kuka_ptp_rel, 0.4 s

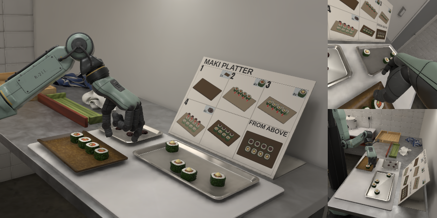R joints 0 5 120 -20 -96 27, 531 -52 88, -1 1 -100, 82 -57 -2, 36, tips 20 18 148, 20 94 150, 8 52 90, -13 48 79. Torso joints 683. Base. Camera 302 -1022 473, 32 90 -29, 95 -32 7

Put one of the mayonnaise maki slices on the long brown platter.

PTP_REL {A1 7.57, A2 8.22, A3 -11.56, A4 1.38, A5 4.24, A6 -1.69}
GRIP(36.6)
